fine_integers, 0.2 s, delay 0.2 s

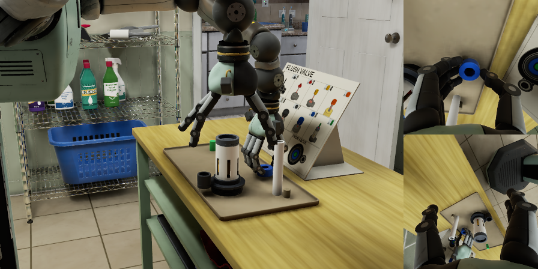R 442 -167 210, 1 0 -100, -97 26 -1, 126, tips 0 -75 145, 23 74 146, 0 74 147, -23 103 129. L 590 117 38, 0 0 -100, 96 27 0, 38, tips 0 26 144, 23 -24 145, 0 -30 147, -23 -23 146. Base. Camera 269 -998 469, 13 95 -29, 99 -13 -1
44160,-16668,20968,-19074,24879,-113,12610,0,-7540,14501,2303,7378,14647,0,7440,14679,-2303,10254,12913,59040,11721,3771,18905,25058,-17,3832,0,2621,14419,2303,-2372,14548,0,-2981,14696,-2303,-2322,14562,0,0,0

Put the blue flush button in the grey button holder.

44152,-16667,20975,-19074,24879,-119,12610,0,-7555,14530,2303,7396,14605,0,7429,14686,-2303,10314,12907,57959,11000,10997,19061,24893,28,2418,0,2528,14421,2303,-2518,14655,0,-2496,14613,-2303,-2492,14660,-3,0,-3
